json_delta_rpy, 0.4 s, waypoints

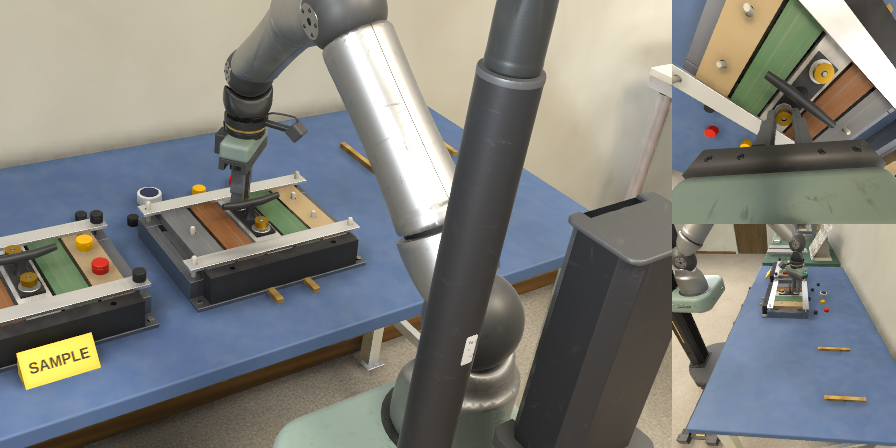R 600 -10 859, 1 1 -100, -68 73 -1, 22. Base. Camera -492 622 1592, 68 -52 -52, -55 -83 11

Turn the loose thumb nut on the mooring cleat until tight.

{"arm": {"position": {"x": 0.0, "y": 0.1, "z": 1.0}, "rotation": {"roll": -0.1, "pitch": 0.2, "yaw": -30.4}, "grip": 0.33}, "base": {"forward": 0.0, "left": -0.2, "turn_left": 0.0}}
